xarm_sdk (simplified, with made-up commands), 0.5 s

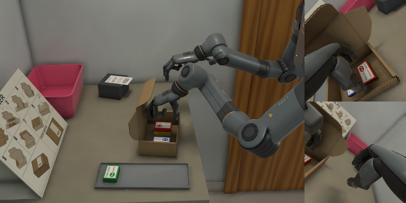R 569 -179 943, 35 4 -94, 93 12 35, 39, tips 16 19 124, 26 75 125, 6 74 125, -13 40 66. L 585 -5 862, 1 -1 -100, -100 -6 -1, 75, tips 17 -1 124, 28 -92 125, 6 -93 125, -13 -40 67. Base. Camera 393 1103 1577, 18 -85 -50, -98 -19 -3
right.set_servo_cartesian([568.7, -179.0, 943.5, 159.5, 0.4, 97.1])
right.set_gripper_position(344)
right.move_thumb(16.3, 19.3, 123.9)
right.move_index(26.1, 74.8, 124.7)
right.move_middle(5.6, 74.4, 125.0)
right.move_ring(-13.1, 40.1, 66.3)
left.set_servo_cartesian([584.8, -4.6, 862.2, -179.5, -0.4, -86.8])
left.set_gripper_position(667)
left.move_thumb(17.1, -0.8, 123.7)
left.move_index(27.7, -92.2, 124.9)
left.move_middle(5.6, -92.9, 124.9)
left.move_ring(-13.1, -40.2, 66.6)
base.move(0.0, 0.0, 0.0)

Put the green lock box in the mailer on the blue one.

right.set_servo_cartesian([568.7, -178.7, 943.9, 159.5, 0.5, 97.0])
right.set_gripper_position(345)
right.move_thumb(16.4, 19.6, 123.9)
right.move_index(25.7, 74.4, 124.7)
right.move_middle(5.6, 74.1, 125.0)
right.move_ring(-13.3, 39.9, 65.8)
left.set_servo_cartesian([569.0, 92.3, 874.6, -176.4, -0.4, -86.2])
left.set_gripper_position(566)
left.move_thumb(17.1, -6.6, 123.7)
left.move_index(27.4, -87.1, 124.9)
left.move_middle(5.6, -86.9, 124.3)
left.move_ring(-13.1, -40.2, 66.7)
